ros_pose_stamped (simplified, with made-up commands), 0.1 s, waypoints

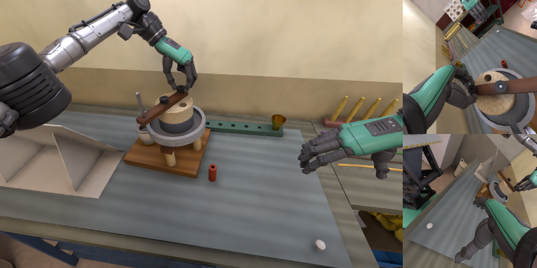R 384 -246 215, -1 0 -100, -1 100 0, 96, tips 15 -27 114, 21 120 115, 4 120 116, -13 121 113, -28 117 92. L 621 147 265, 1 0 -100, 7 100 0, 22, tips 16 -27 124, 24 -65 126, 6 -62 126, -10 -43 56, -22 -42 51. Base. Head 8 38. Camera 125 10 539, 72 11 -68, 14 -99 -1
right_pose: {position: {x: 0.3840, y: -0.2456, z: 0.2151}, orientation: {x: 0.003, y: -1.000, z: -0.001, w: 0.003}}
right_gripper: {position: 0.0960}
right_thumb: {thumb_x: 0.0146, thumb_y: -0.0268, thumb_z: 0.1144}
right_index: {index_x: 0.0210, index_y: 0.1195, index_z: 0.1153}
right_middle: {middle_x: 0.0043, middle_y: 0.1204, middle_z: 0.1164}
right_ring: {ring_x: -0.0128, ring_y: 0.1211, ring_z: 0.1130}
right_little: {little_x: -0.0283, little_y: 0.1169, little_z: 0.0925}
left_pose: {position: {x: 0.6207, y: 0.1473, z: 0.2651}, orientation: {x: 0.034, y: 0.999, z: 0.001, w: 0.003}}
left_gripper: {position: 0.0218}
left_thumb: {thumb_x: 0.0155, thumb_y: -0.0271, thumb_z: 0.1241}
left_index: {index_x: 0.0241, index_y: -0.0654, index_z: 0.1259}
left_middle: {middle_x: 0.0057, middle_y: -0.0624, middle_z: 0.1257}
left_ring: {ring_x: -0.0098, ring_y: -0.0428, ring_z: 0.0558}
left_little: {little_x: -0.0218, little_y: -0.0415, little_z: 0.0512}
base: {forward: 0.0000, left: 0.0000, turn_left: 0.000}
head: {pan: 0.139, tilt: 0.664}

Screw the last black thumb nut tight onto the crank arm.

right_pose: {position: {x: 0.3833, y: -0.2444, z: 0.2162}, orientation: {x: 0.002, y: -1.000, z: 0.001, w: 0.002}}
right_thumb: {thumb_x: 0.0155, thumb_y: -0.0267, thumb_z: 0.1143}
right_index: {index_x: 0.0211, index_y: 0.1200, index_z: 0.1153}
right_middle: {middle_x: 0.0043, middle_y: 0.1208, middle_z: 0.1161}
right_ring: {ring_x: -0.0129, ring_y: 0.1213, ring_z: 0.1129}
right_little: {little_x: -0.0285, little_y: 0.1175, little_z: 0.0922}
left_pose: {position: {x: 0.6199, y: 0.1481, z: 0.2647}, orientation: {x: -0.117, y: 0.993, z: 0.002, w: 0.003}}
left_gripper: {position: 0.0300}
left_thumb: {thumb_x: 0.0155, thumb_y: -0.0241, thumb_z: 0.1241}
left_index: {index_x: 0.0231, index_y: -0.0707, index_z: 0.1257}
left_middle: {middle_x: 0.0057, middle_y: -0.0702, middle_z: 0.1257}
left_ring: {ring_x: -0.0098, ring_y: -0.0418, ring_z: 0.0598}
left_little: {little_x: -0.0212, little_y: -0.0407, little_z: 0.0521}
base: {forward: 0.0009, left: -0.0004, turn_left: 0.000}
head: {pan: 0.136, tilt: 0.662}
